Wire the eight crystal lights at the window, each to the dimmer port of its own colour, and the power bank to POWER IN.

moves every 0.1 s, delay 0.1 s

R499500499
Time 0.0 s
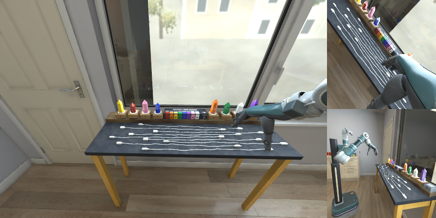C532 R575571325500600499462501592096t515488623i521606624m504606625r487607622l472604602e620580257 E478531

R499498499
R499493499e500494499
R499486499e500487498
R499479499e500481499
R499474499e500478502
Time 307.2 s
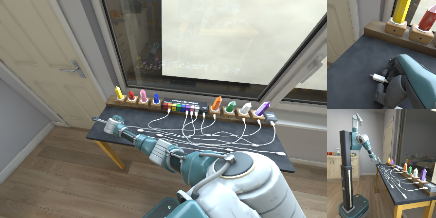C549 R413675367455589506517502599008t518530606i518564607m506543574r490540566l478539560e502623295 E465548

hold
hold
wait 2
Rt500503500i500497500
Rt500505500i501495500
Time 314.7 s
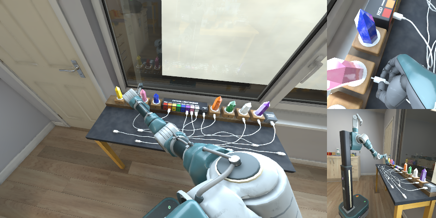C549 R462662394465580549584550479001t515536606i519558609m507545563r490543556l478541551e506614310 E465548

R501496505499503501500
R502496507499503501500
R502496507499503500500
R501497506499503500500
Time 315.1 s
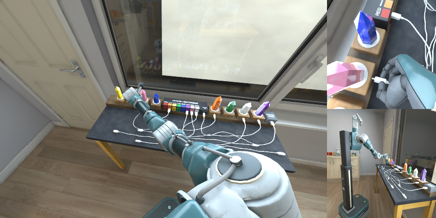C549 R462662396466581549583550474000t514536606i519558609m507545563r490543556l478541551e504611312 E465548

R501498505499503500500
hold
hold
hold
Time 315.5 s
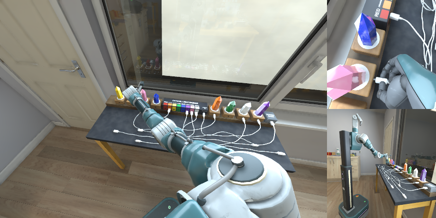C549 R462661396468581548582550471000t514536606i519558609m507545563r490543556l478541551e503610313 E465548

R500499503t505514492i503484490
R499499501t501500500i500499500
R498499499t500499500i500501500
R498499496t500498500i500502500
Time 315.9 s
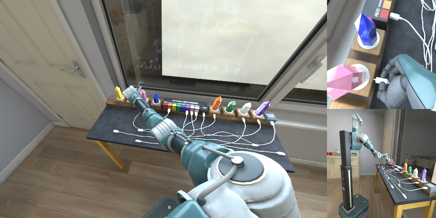C549 R462661396468581549582550471001t514535606i518559609m507545563r490543556l478541551e503610312 E465548

R497500491501498500500t500498500i500502500
R496501486503496500500t500497500i500503500
R495502484504493500500t502496500i500504499m500499504r500498504l500500502e511515490
R495502485505492500500t503497500m500498507r500499504l500499503
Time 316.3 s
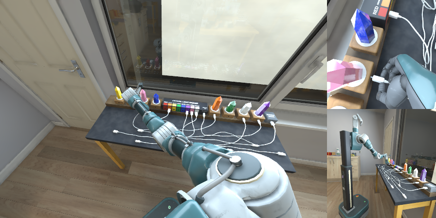C549 R460662392465580549583551477006t514532606i518562609m507544564r490542557l478541551e506615308 E465548

R497501491503494500500m500498507r500498507l501498506
Rt502500501i499500500m500500506
Rm500501504r500500503l500500503
Rm500501503r500500502l500500502
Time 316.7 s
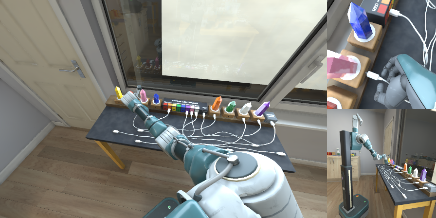C549 R460663390463578550584551483008t517530607i518564608m507543572r490541563l479539557e508617307 E465548

Rr500500502l500500502
R501499499t501505500i501495500r500499502
hold
R501500500t500504500i500495500
Ri500496500
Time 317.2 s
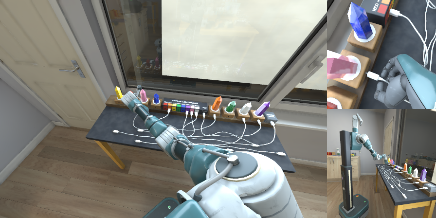C549 R460662390462578550584551483002t518535607i518560608m507543574r490540566l478539559e508617307 E465548

hold
Rt500501500
R501498500t500499499i500498499
R502498501t501504497i501494497m500500499r500500499l501500499
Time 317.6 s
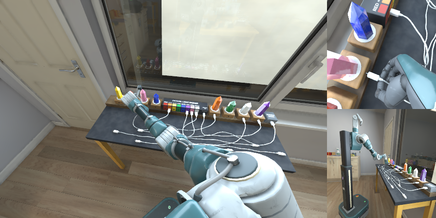C549 R460663390463578550584551483000t517536607i518557608m507543574r490540566l478539559e508617307 E465548

R503498503t500500499i500499499m499500501r500500501l501500501
R503498505t501505498i501495498m500500499r500500499l500500499
R503497506t501509496i502492496m500500497r500500497l500500497
R503497508t501510495i502491495l501500497
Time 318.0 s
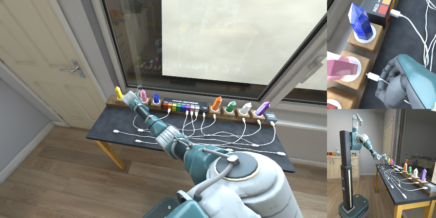C549 R461663391462579549584551482000t518537605i519555607m506543573r490540565l479539559e508617308 E465548

R503497509t501508496i501492496m500500497r500500497l501501497
Rt500505497i500493497m500500497r500500497l501501498
R502496508t500504498i500494498m500500497l500500498
Rt501503499i501495499m500500497r500500497l500500498
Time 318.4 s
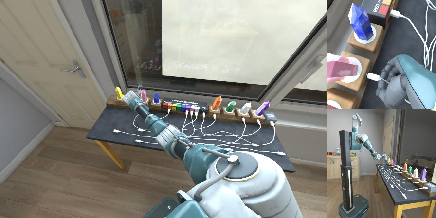C549 R461663392463579549584551482000t517539605i519554606m507544569r490540561l479540555e508616309 E465548

Rt501502499i501496499m500500497l500500498
Rt501502499m500500497r500501497l500501498
Rt500501500i500498500m500501498r500501499
R503496507t500501500m500501500r500502500l500501500
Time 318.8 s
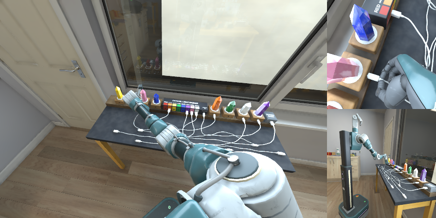C549 R461663392463579549584551482000t517538605i519554607m507544565r490540558l479541552e508616309 E465548

R503497509i500499500m500500502r500501502l500500502
R504497511t501500500m500500504r500500503l500499503
R505496513i500499500
Rm500500503r500500503l501499502
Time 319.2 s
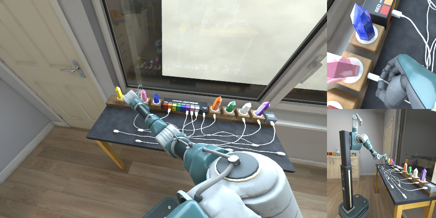C549 R461663393462579549584551482000t517537606i519555607m507544568r490541561l478540555e508616310 E465548

Rt501502500i500497500
Rt501503499i501496499m499500500r499500500
Rm500500498r499500497l500501498
Rm500500497
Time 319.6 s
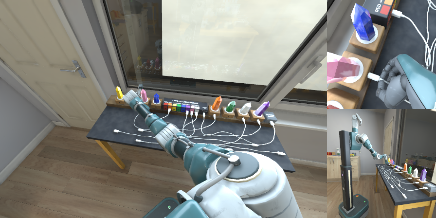C549 R461663393462579549584551482000t517538606i519555607m506544568r490541560l479540555e508616310 E465548

R505496511t501502499m500500498r500500499l500500499
R503496507t501500500i500499500m500500502r500500502l500500501
R502496503t501498501i500503501m500500505l501498503
R501497499t500497501i499504501r500500502l501498503
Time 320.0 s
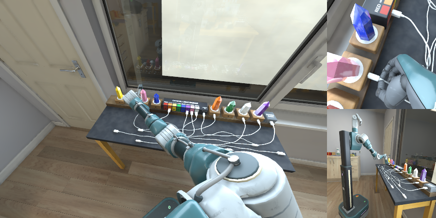C549 R461663392463579549584551482000t517537606i519556607m507544570r490541562l479539556e508616309 E465548

R500494496i499505501m500501503r500500502l501499503
R500490496t501497501m500500502r500500502l500500502
R499486494m500500502r500500502
R499484493t501500500i500499500r500500502l500500501
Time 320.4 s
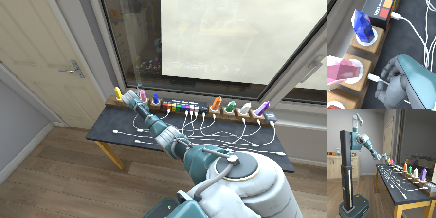C549 R461660391462578550584551483003t518534607i518560608m507544573r490541564l479539558e508617307 E465548

R498486493i500499500m500500502l500500501
R499492496t500501500
hold
R500499499r500499501
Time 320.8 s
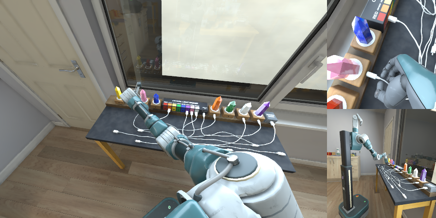C549 R460656389462578549584551483002t518535607i518560608m507544575r490540566l478539559e509617307 E465548

hold
R500498498t500497500i500502500
R499492494501499499500t499493500i499506500
R499485488501497499500
R500485483502491497500t500496500
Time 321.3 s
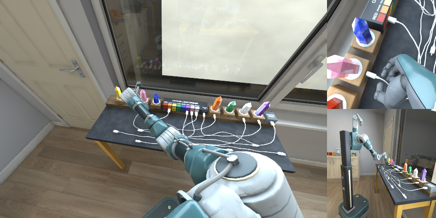C549 R460653387462578549585551486011t517529607i517565608m507544575r490540566l478539559e509618306 E465548

R502490481504485496500e520511495
R504495480505482494500
R505496478504481494500
R505498476504481494500
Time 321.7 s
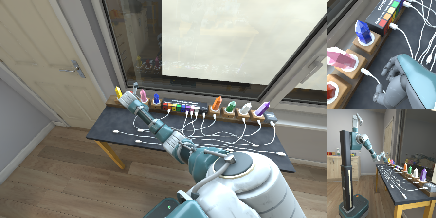C549 R461651380457578545589545507011t518528607i517566608m507544575r490540566l478539559e518623303 E465548

R504498475504481494500
R505499475505481495500
R505499475505481495500
R505499475504481494500
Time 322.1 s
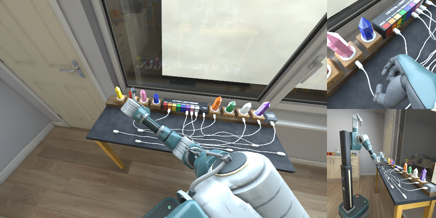C549 R464650369451579537586536536012t518528607i517566608m507544575r490540566l478539559e529628299 E465548

R504499476504481494500e530503497
R505501476504480494500
R505503475504480495500
R504505477504481495500
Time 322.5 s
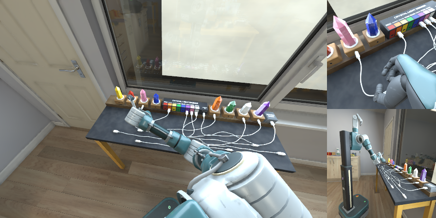C549 R465651360449582527575527560012t518528607i517566608m507544575r490540566l478539559e541629297 E465548

R504508479505481494500
R503512483505481494500
R502514487505481495500
R501516492504481495500e524491504
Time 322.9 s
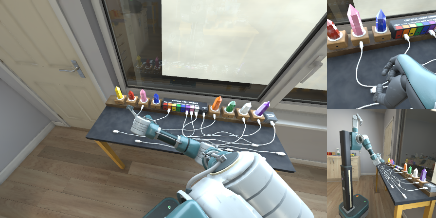C549 R466656354449584520558516580012t518528607i517566608m507544575r490540566l478539559e552628296 E465548

R501516496504481494500
R500515499504481494500
R499514499505481495500
R499512499505480495500
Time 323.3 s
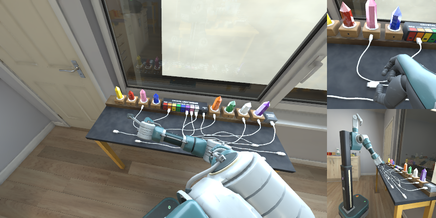C549 R466662354452587512539509592012t518528607i517566608m507544575r490540566l478539559e559624298 E465548

R500511498504481494500
R500511499503485495500
R500511499503490497500
R499508498502495499500
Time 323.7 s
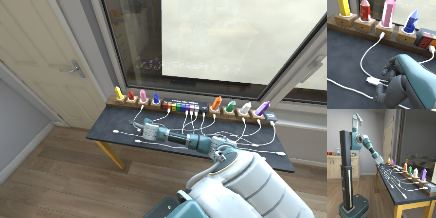C549 R466667353455589507518502598012t518528607i517566608m507544575r490540566l478539559e563621300 E465548

R500503498
hold
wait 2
R499500499
R497502500
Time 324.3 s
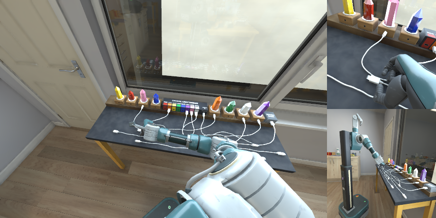C549 R466668353455589507517501598012t518528607i517566608m507544575r490540566l478539559e563621300 E465548

R496503500
R495503500
R496504500
R496504501500499500500
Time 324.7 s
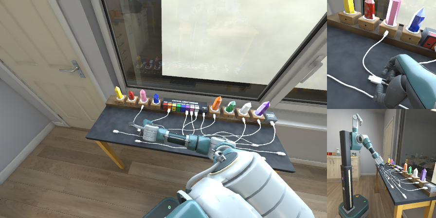C549 R465670354455589506517501599012t518528607i517566608m507544575r490540566l478539559e561622300 E465548

R497505500
R498505499
R499505498500500499500
R500503496
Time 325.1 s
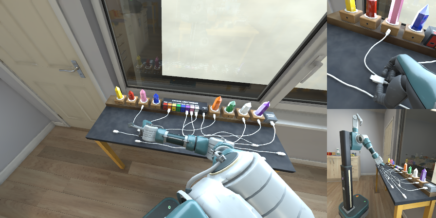C549 R464672354456590506516502599012t518528607i517566608m507544575r490540566l478539559e560623299 E465548

R499502494e501499502
R499501493e501499501
R499501494
R499503494i500501500
